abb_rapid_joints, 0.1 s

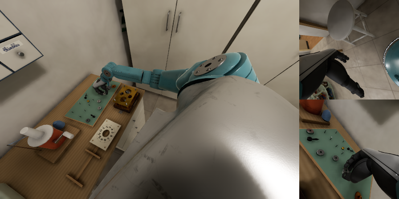R joints 46 29 -37 69 50 -54 -13, 607 -235 809, 1 1 -100, 88 48 1, 14, tips 15 31 124, 24 61 126, 6 59 125. L joints -17 37 -34 101 7 -83 80, 103 306 611, -64 -10 -77, -52 -68 51, 96, tips 15 12 123, 21 -106 124, 4 -106 125. Torso joints 320. Base. Camera 104 -59 1363, 31 -46 -83, -83 -56 0
T_ROB_R: MoveAbsJ [45.6,28.6,-36.8,68.9,50.3,-54.2,-12.7], vmax, fine, tool0;
T_ROB_R: g_MoveTo 14.2;
T_ROB_R: Set_thumb [14.7,30.8,124.4];
T_ROB_R: Set_index [24.1,60.7,125.7];
T_ROB_R: Set_middle [6.5,59.2,124.7];
T_ROB_L: MoveAbsJ [-17.0,36.5,-34.4,101.5,7.2,-83.0,80.2], vmax, fine, tool0;
T_ROB_L: g_MoveTo 96.0;
T_ROB_L: Set_thumb [15.2,11.9,123.1];
T_ROB_L: Set_index [21.2,-105.6,124.2];
T_ROB_L: Set_middle [4.1,-106.2,125.3];
Set_torso [319.5];
Set_base [0.0,0.0,0.0];

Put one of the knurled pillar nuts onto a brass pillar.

T_ROB_R: MoveAbsJ [42.7,35.4,-34.3,79.2,52.5,-58.5,-10.0], vmax, fine, tool0;
T_ROB_R: g_MoveTo 0.5;
T_ROB_R: Set_thumb [16.7,43.2,121.2];
T_ROB_R: Set_index [22.8,53.0,123.5];
T_ROB_R: Set_middle [6.3,55.0,122.9];
Set_base [0.1,0.0,0.0];
